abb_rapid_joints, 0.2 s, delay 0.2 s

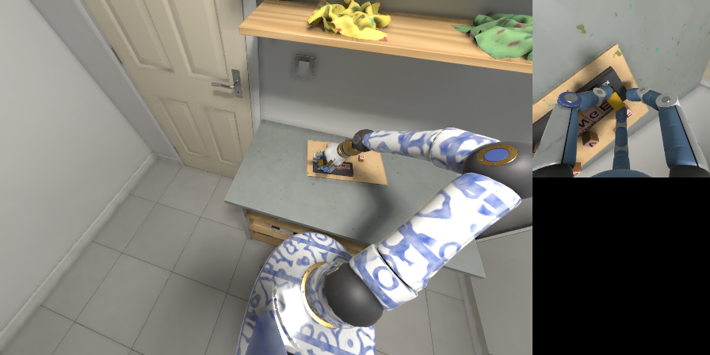R joints 40 49 51 108 -28 25 -21, 561 91 58, 22 40 -89, 71 56 43, 26, tips 0 -23 146, 14 8 144, -20 12 147. Torso joints 532. Base. Camera 6 172 723, 51 16 -85, 30 -95 0
MoveAbsJ [39.8,49.2,51.4,108.4,-27.5,25.5,-20.9], vmax, fine, tool0;
g_MoveTo 26.1;
Set_thumb [0.0,-23.1,146.2];
Set_index [14.2,8.3,143.8];
Set_middle [-20.4,12.1,146.6];
Set_torso [532.4];
Set_base [0.0,0.0,0.0];

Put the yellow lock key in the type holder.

MoveAbsJ [38.8,50.5,50.9,106.5,-27.1,27.9,-20.9], vmax, fine, tool0;
g_MoveTo 11.1;
Set_thumb [0.0,-17.7,144.2];
Set_index [13.9,8.1,143.6];
Set_middle [-15.2,6.3,144.0];
Set_base [-0.2,-0.1,0.0];
